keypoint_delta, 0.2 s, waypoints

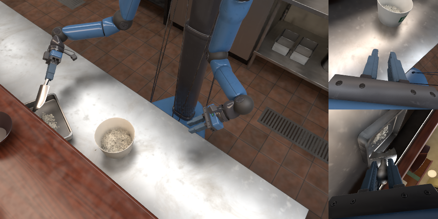R -494 926 793, -12 39 -91, 56 -73 -39, 21. L 162 878 515, -78 61 -10, -12 0 99, 24. Camera 1037, 5 83 56, 100 -6 0

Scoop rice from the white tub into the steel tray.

R501483500515485491485513507 L500500500
